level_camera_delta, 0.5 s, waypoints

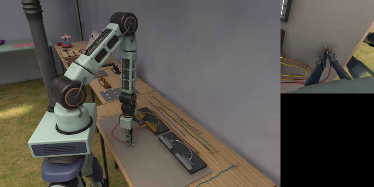R -68 763 854, -1 100 0, -37 0 -93, 8. Base. Camera 791, -1 47 88, 100 1 0

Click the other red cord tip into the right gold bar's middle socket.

R534476568500443500496
